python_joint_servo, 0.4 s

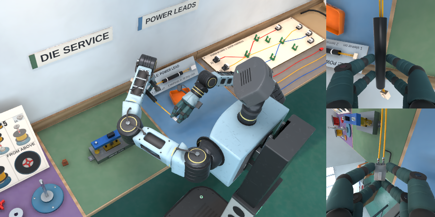R joints 38 51 -50 134 82 -59 153, 345 -2 127, 3 77 -64, 7 -64 -77, 16, tips 19 -16 130, 19 16 131, -19 7 130, -19 -4 130. L joints 82 15 -73 78 74 -89 -33, 558 1 149, 20 -17 -97, 6 99 -16, 17, tips 19 16 131, 19 -17 131, -19 -16 131, -19 16 131. Torso joints 645. Base. Camera -175 777 1284, 40 -51 -76, -71 -69 9
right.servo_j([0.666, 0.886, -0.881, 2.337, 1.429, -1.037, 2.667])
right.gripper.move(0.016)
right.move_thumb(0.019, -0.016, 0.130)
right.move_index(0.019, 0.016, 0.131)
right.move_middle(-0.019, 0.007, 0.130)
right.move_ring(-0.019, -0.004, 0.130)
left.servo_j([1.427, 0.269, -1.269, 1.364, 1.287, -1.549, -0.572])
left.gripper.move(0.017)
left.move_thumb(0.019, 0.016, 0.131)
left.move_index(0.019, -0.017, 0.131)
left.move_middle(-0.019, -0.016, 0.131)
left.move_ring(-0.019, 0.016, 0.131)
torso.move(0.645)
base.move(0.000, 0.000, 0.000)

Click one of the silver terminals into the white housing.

right.servo_j([0.630, 0.825, -0.912, 2.171, 1.631, -1.107, 2.649])
right.gripper.move(0.001)
right.move_thumb(0.019, -0.006, 0.127)
right.move_index(0.019, 0.000, 0.124)
right.move_middle(-0.019, -0.007, 0.123)
right.move_ring(-0.019, 0.009, 0.123)
left.servo_j([1.376, 0.097, -1.406, 1.079, 1.320, -1.600, -0.637])
left.gripper.move(0.002)
left.move_thumb(0.019, 0.013, 0.130)
left.move_index(0.019, -0.011, 0.129)
left.move_middle(-0.019, -0.010, 0.129)
left.move_ring(-0.019, 0.010, 0.128)
